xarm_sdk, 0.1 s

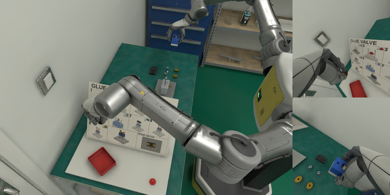R 605 -408 194, 0 9 -100, 100 0 0, 37, tips 14 23 134, 24 76 135, 7 76 135, -11 76 131. L 792 340 315, -1 0 -100, -90 44 0, 3, tips 17 -39 134, 25 -58 135, 6 -58 136, -11 -53 132. Base. Camera 537 730 963, 13 -63 -77, -97 -23 2
right.set_servo_cartesian([604.6, -407.8, 193.5, 180.0, -5.1, 89.7])
right.set_gripper_position(301)
right.move_thumb(14.1, 23.3, 134.0)
right.move_index(24.5, 76.0, 135.4)
right.move_middle(6.9, 76.4, 135.4)
right.move_ring(-10.9, 76.3, 131.3)
left.set_servo_cartesian([792.4, 340.0, 315.4, 179.7, -0.4, -116.3])
left.set_gripper_position(21)
left.move_thumb(16.7, -39.5, 134.2)
left.move_index(25.3, -58.2, 134.8)
left.move_middle(6.1, -58.4, 135.7)
left.move_ring(-11.1, -52.8, 131.5)
base.move(0.0, 0.0, 0.0)

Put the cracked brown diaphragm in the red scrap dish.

right.set_servo_cartesian([604.7, -407.9, 194.3, 180.0, -5.0, 89.7])
right.set_gripper_position(179)
right.move_thumb(14.1, 46.4, 128.0)
right.move_index(23.9, 63.5, 132.4)
right.move_middle(6.4, 70.1, 133.1)
right.move_ring(-10.7, 72.3, 130.4)
left.set_servo_cartesian([805.7, 374.5, 277.5, 179.7, 0.0, -116.2])
left.set_gripper_position(0)
left.move_thumb(15.8, -46.7, 132.0)
left.move_index(23.7, -55.0, 134.2)
left.move_middle(5.8, -53.8, 133.9)
